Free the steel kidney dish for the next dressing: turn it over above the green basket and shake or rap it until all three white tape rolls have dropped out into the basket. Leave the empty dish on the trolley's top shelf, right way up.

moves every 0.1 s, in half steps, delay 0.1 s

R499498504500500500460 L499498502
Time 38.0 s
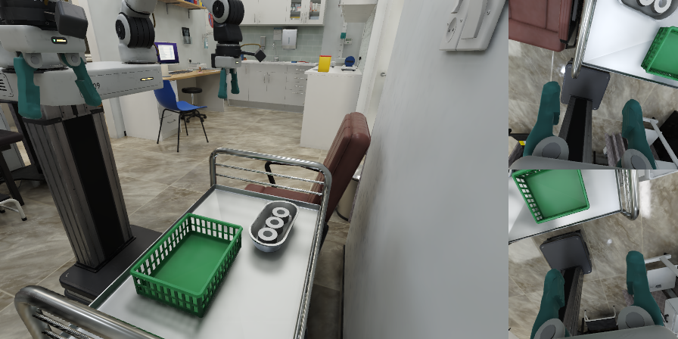C526 R433523338500600500467500406072e388432390 L481532432500600500467500406072e428438472

R509506510499508497460
R526522522496518492460
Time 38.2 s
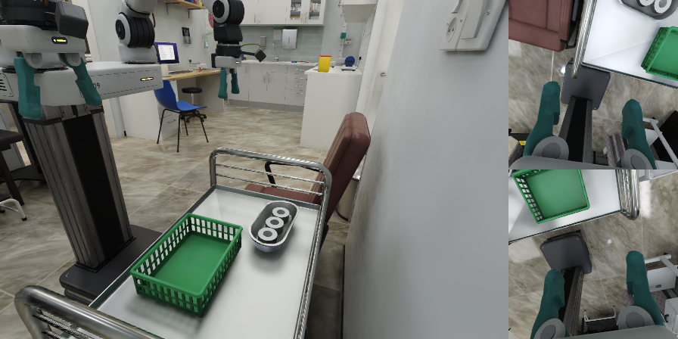C526 R433523338500600500466500406072e388432390 L482532432500600500467500406072e428438472

R549542539497534486500
R572560554496548482460
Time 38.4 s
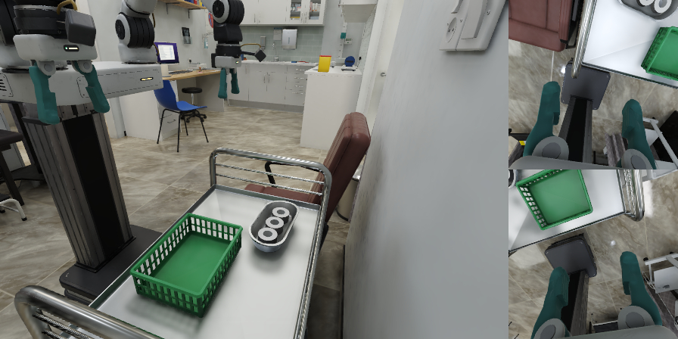C526 R436525340502600499461500408060e389432390 L481532432500600500467500406072e428438472

R585570563496558482481 L499500504
R589574567499560480500
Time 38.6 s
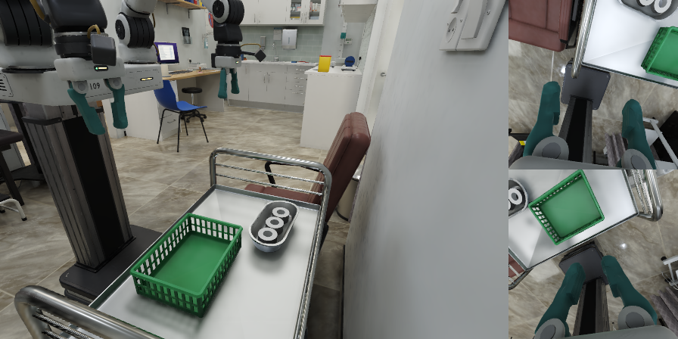C526 R445533346509600496443502418017e393433391 L481532432500600500467500406072e428438472

R588572568501560479500
R586572568504560478500
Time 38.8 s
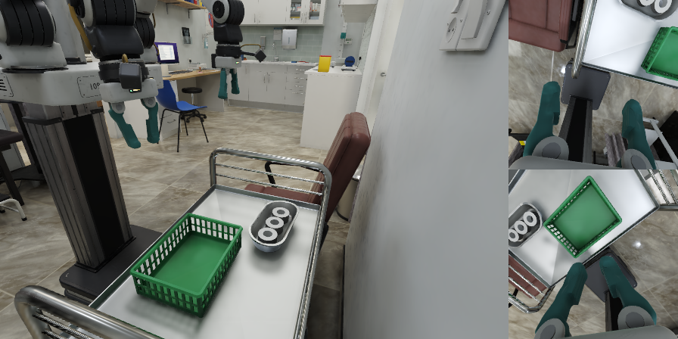C526 R455541353514599494426506433016e399436392 L482532432500600500467500406072e428438472

R586572568504560478500
R587572566506558477500
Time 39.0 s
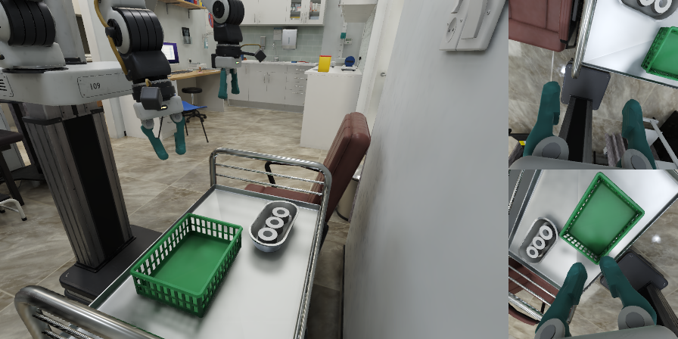C526 R461547358518598492417511445016e406441394 L481532432500600500467500406072e428438472

R589572567508558477500
R587572566509558480500
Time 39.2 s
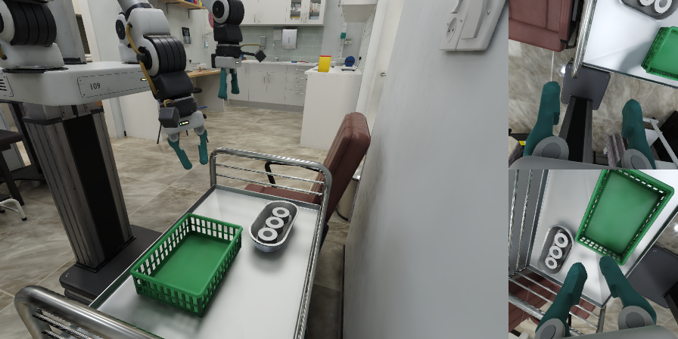C526 R473557366525596490407520469016e413446397 L481532432500600500467500406072e428438472

R588574568513558483500
R586574568516558487500
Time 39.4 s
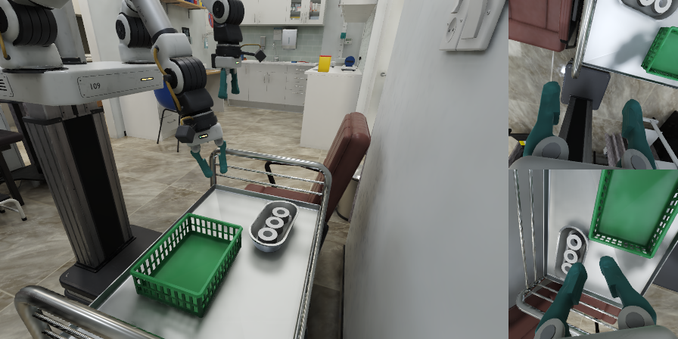C526 R482565372528595488404527490016e420453402 L482532432500600500467500406072e428438472

R583578564515556488500
R576584560514552490500
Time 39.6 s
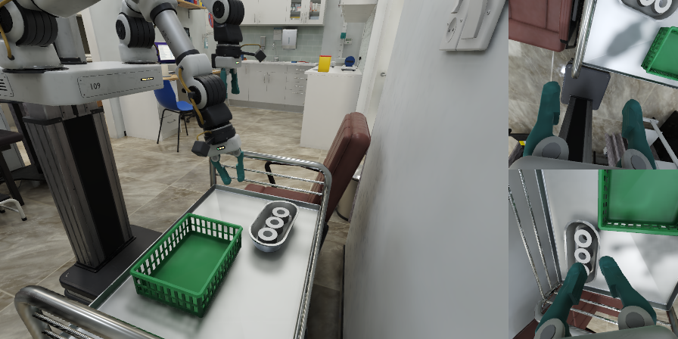C526 R491573379529595487405530512016e427463408 L482532432500600500467500406072e428438472

R559588549512540491500
R537584533508524495500
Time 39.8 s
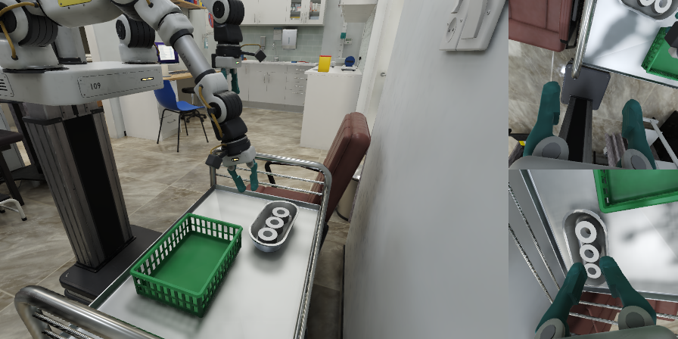C526 R499582385529595487410531530016e431475414 L482532432500600500467500406072e428438472

R517568517504512495500
R504550506
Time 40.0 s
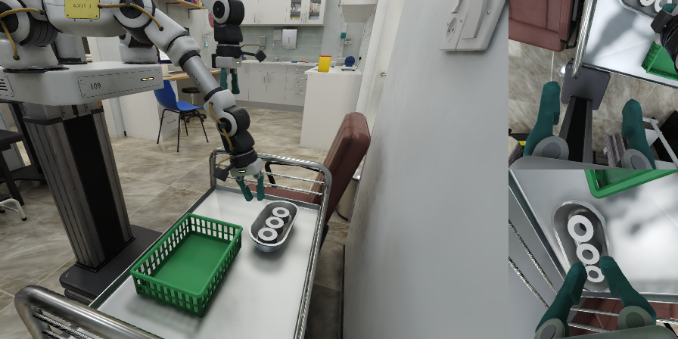C526 R502591387528595487412531537016e433486416 L482532432500600500467500406072e428438472

R499530502
hold
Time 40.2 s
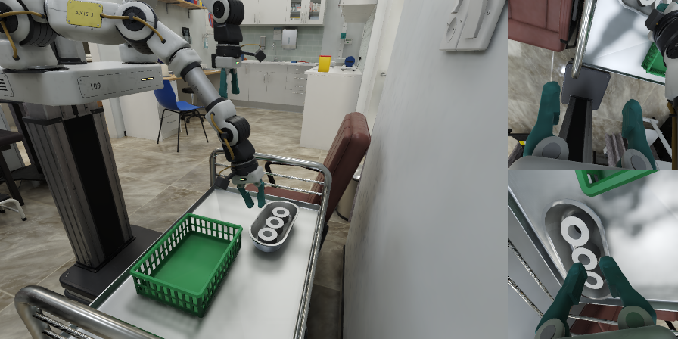C526 R502595388529595487413532538016e433493416 L481532432500600500467500406072e428438472

hold
hold
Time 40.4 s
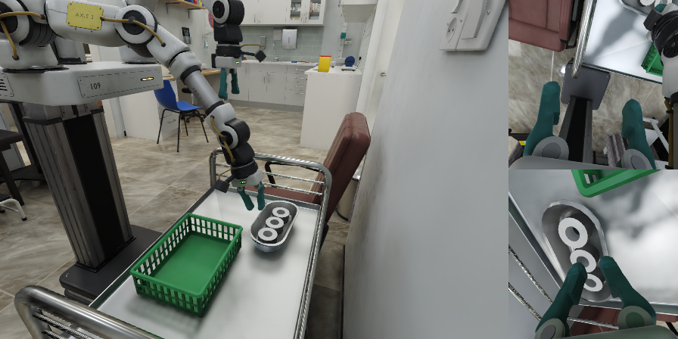C526 R502596388530595487413533538016e432494416 L482532432500600500467500406072e428438472

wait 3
R497496501
hold
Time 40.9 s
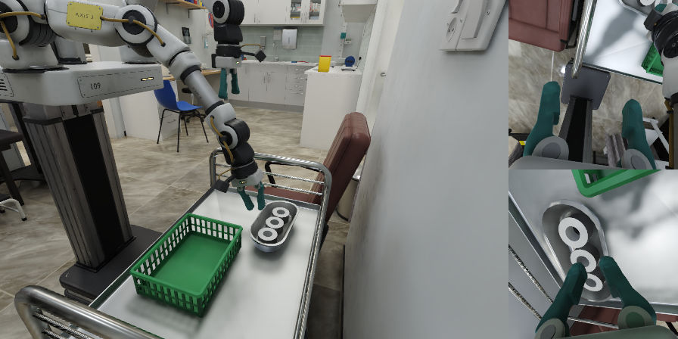C526 R502596388530595487413533538016e432494416 L482532432500600500467500406072e428438472

hold
R498500499
R498512499500502500500
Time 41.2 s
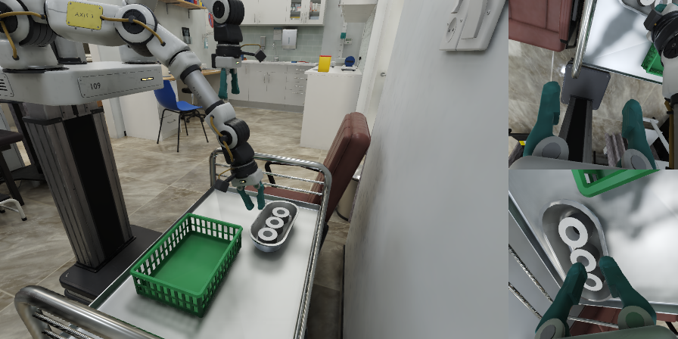C526 R502596388530594487413533538016e432494416 L482532432500600500467500406072e428438472

R497528501
R499546502500502500500
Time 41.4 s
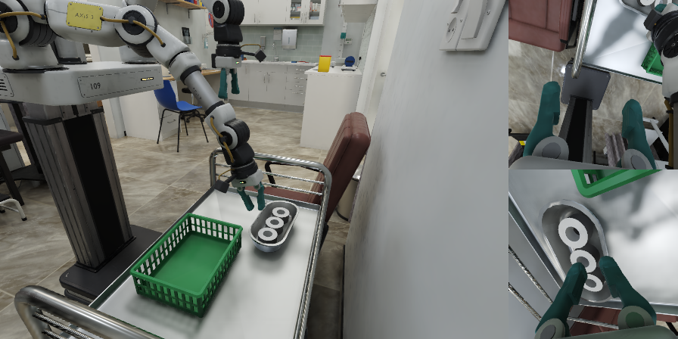C526 R502597388530594487414533538016e432495415 L481532432500600500467500406072e428438472

R503554499
R503552497
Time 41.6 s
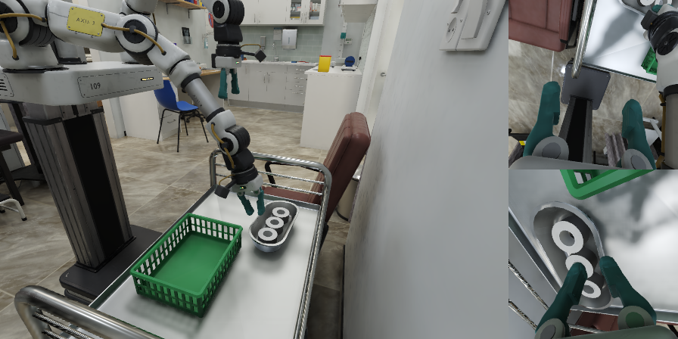C526 R502602388529595486414532539016e432500415 L482532432500600500467500406072e428438472

R501544498
R501532498
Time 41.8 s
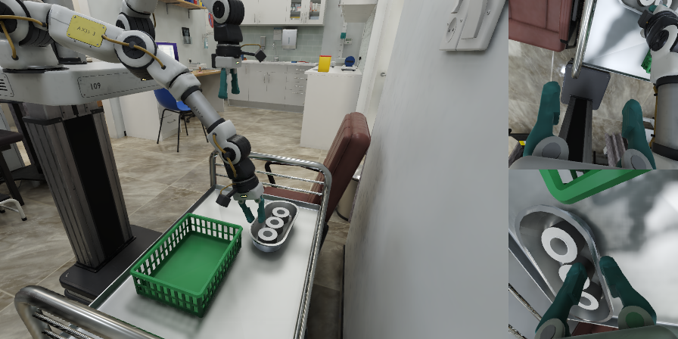C526 R503607388529595486414532539016e430508413 L482532432500600500467500406072e428438472

R502524501
R499512502
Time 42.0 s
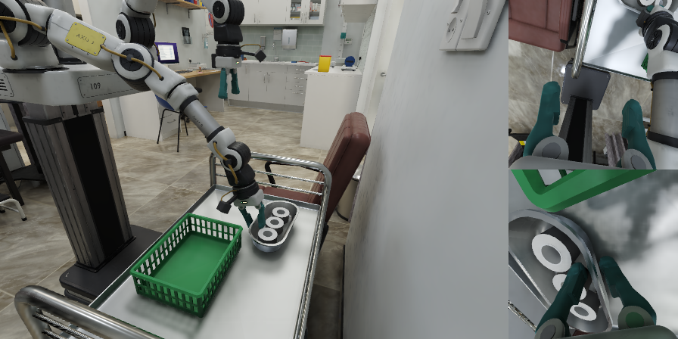C526 R503612387529595486414532539016e428515411 L482532432500600500467500406072e428438472

R497504501
hold
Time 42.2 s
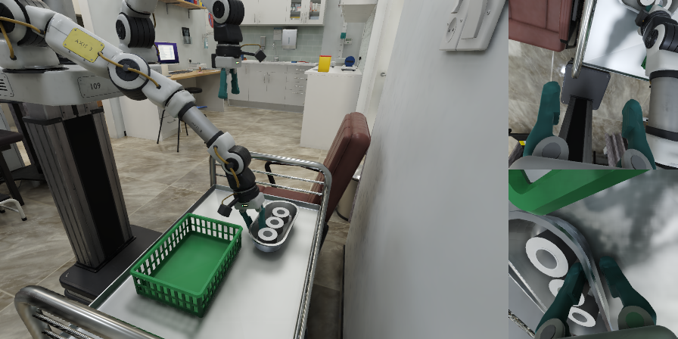C526 R504613387529595486414532539016e426519410 L481532432500600500467500406072e428438472

R497498501500500500484
hold
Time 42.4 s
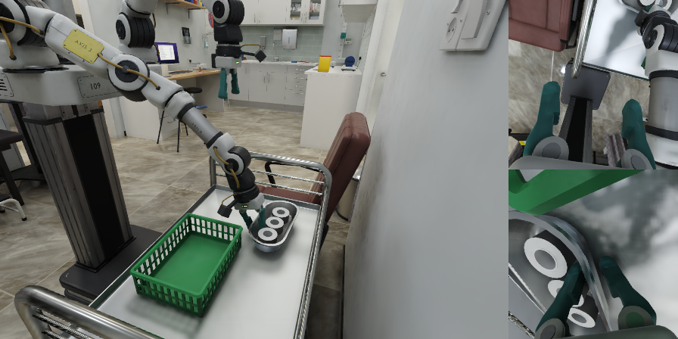C526 R504614387529595486414532539016e425520409 L482532432500600500467500406072e428438472

hold
hold
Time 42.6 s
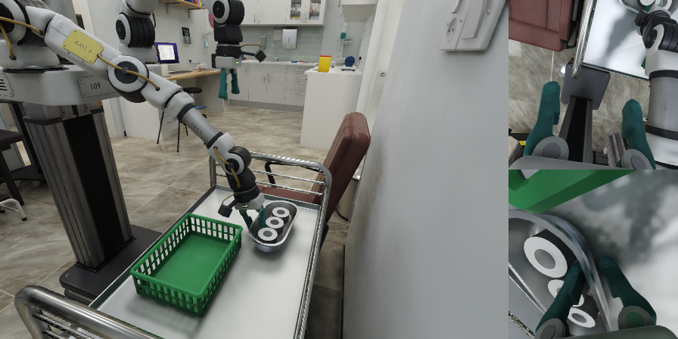C526 R504614387529595486414532539015e425520409 L482532432500600500467500406072e428438472

R496496501
hold
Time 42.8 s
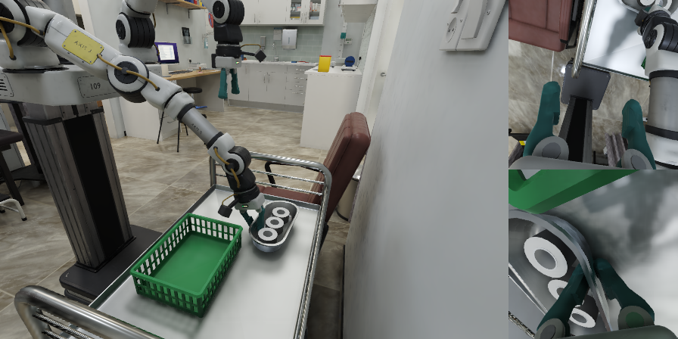C526 R504614387529595486414532539002e425520409 L482532432500600500467500406072e428438472

hold
hold
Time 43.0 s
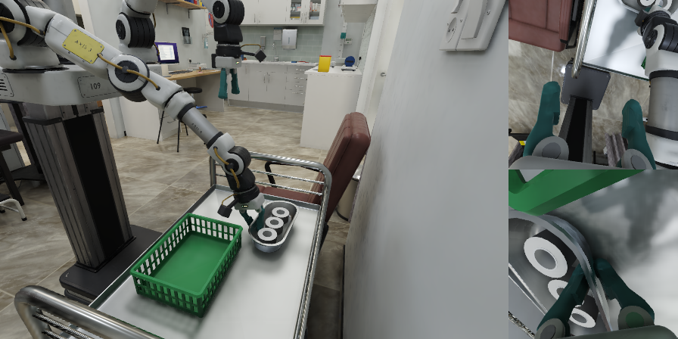C526 R504614387529595486414532539002e425520409 L482532432500600500467500406072e428438472

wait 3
R497494501
hold
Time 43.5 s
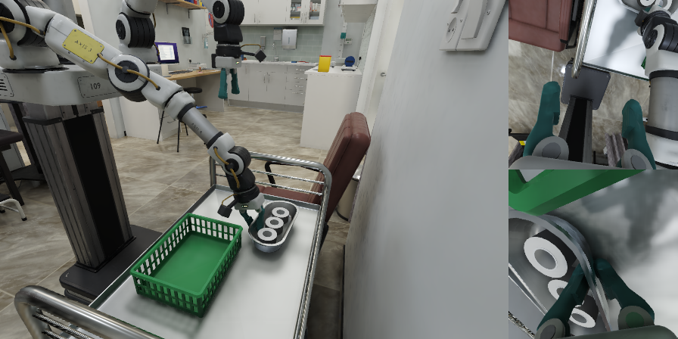C526 R504614387529595486414532539002e425520409 L482532432500600500467500406072e428438472

hold
hold
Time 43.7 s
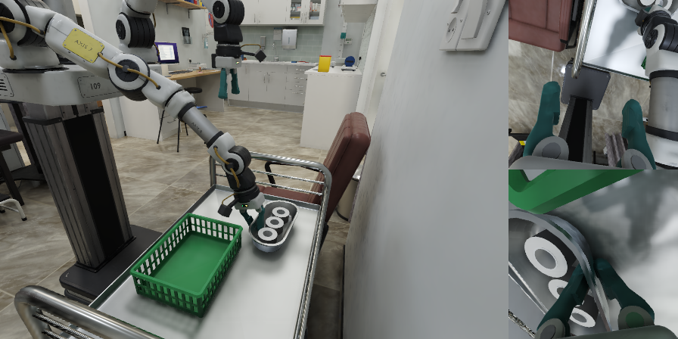C526 R504614387529595486414532539002e426519409 L482532432500600500467500406072e428438472

R496490501
R497480501
R504462506
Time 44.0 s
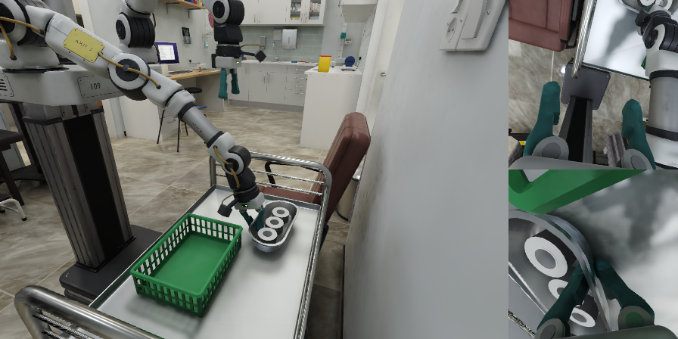C526 R504613387529595486414532539002e426518410 L482532432500600500467500406072e428438472

R510444508
R514418509
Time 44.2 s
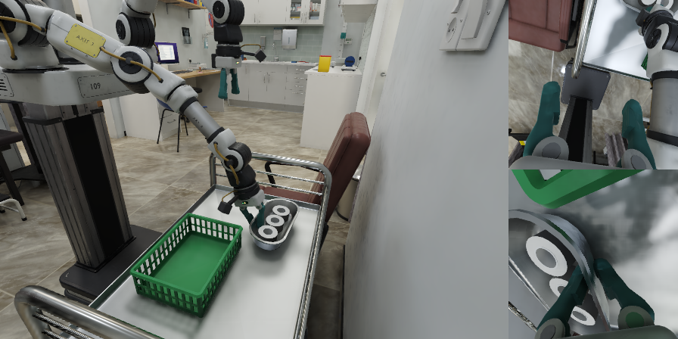C526 R504610387529595486414532539002e428513412 L482532432500600500467500406072e428438472

R513404505500498500500
R498416482500486500500
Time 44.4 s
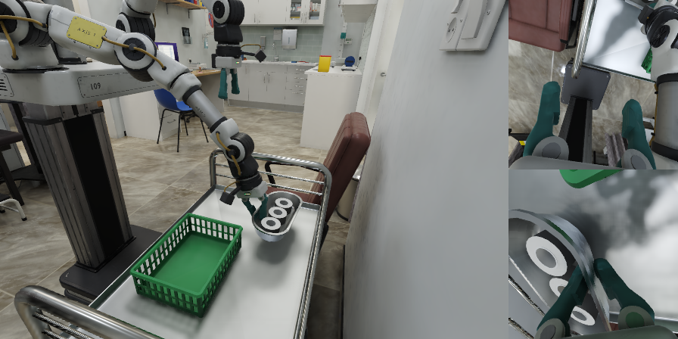C526 R506603388530595486414533539002e431505414 L482532432500600500467500406072e428438472

R479444452500470500500
R465470427500452500500
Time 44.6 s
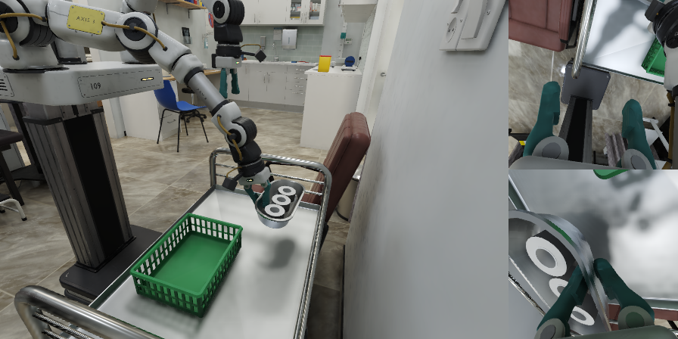C526 R506594387530594487412533535002e432495415 L482532432500600500467500406072e428438472

R461484413500440500500
R462488407500434500500
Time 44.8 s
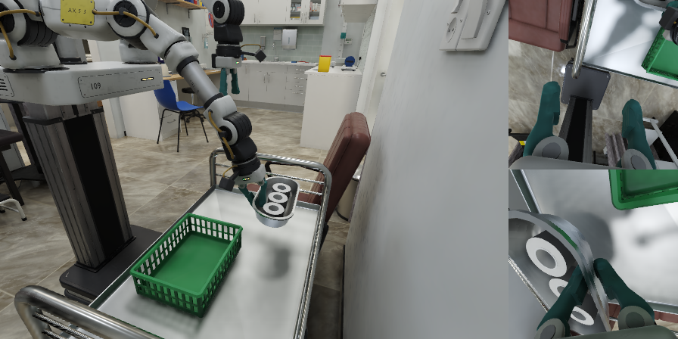C526 R503591380532595492408533520002e432489407 L482532432500600500467500406072e428438472

R462484405500432500500
R465478409498432499500
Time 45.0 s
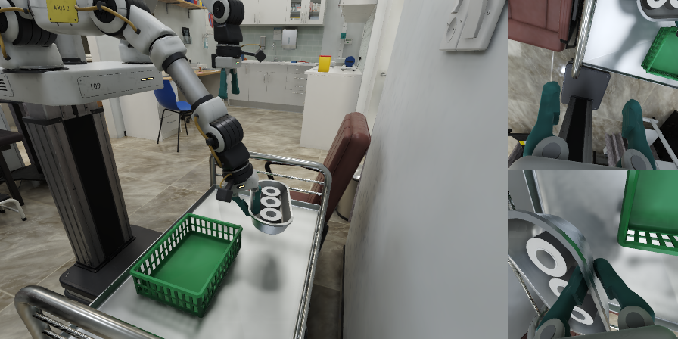C526 R500590374532595498405532504002e429487396 L482532432500600500467500406072e428438472

R467474411492434497500
R470468419485436494500
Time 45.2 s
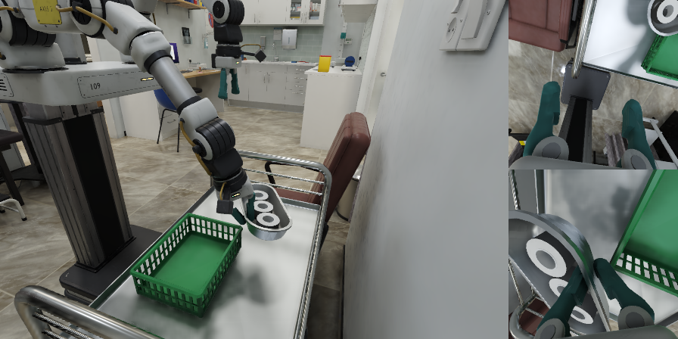C526 R496588362531595507409532475002e426488386 L482532432500600500467500406072e428438472

R474464426479438494500
R475462433472440494500
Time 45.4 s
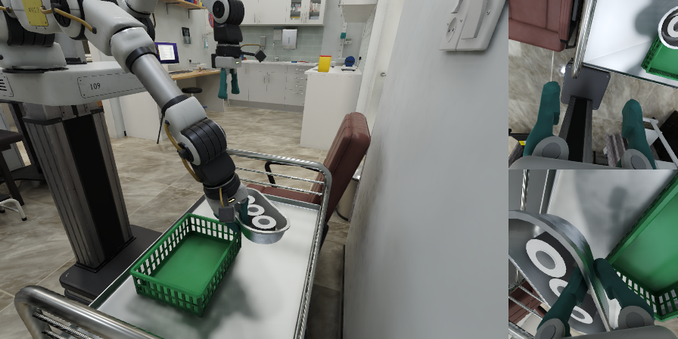C526 R493585353531595510418532453002e422488380 L481532432500600500467500406072e428438472

R477460440467442497500
R477462447465442498500
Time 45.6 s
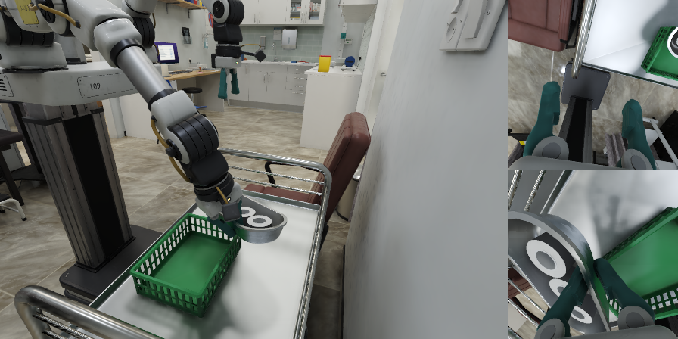C526 R491582347531595509427529438002e420486377 L481532432500600500467500406072e428438472

R477462453461444501500
R477464459460446505500
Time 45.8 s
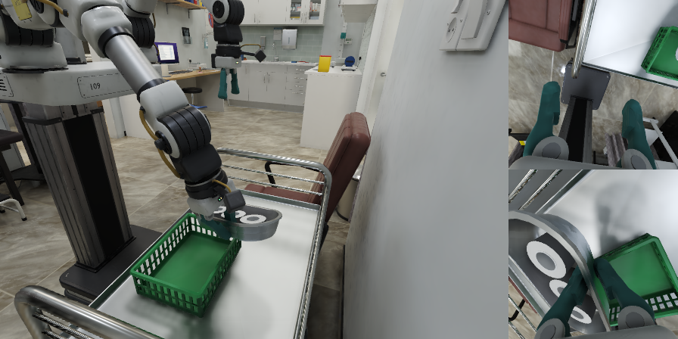C526 R488578340531595502447519417002e419483375 L481532432500600500467500406072e428438472

R477468464459448506500
R479470471463454508500
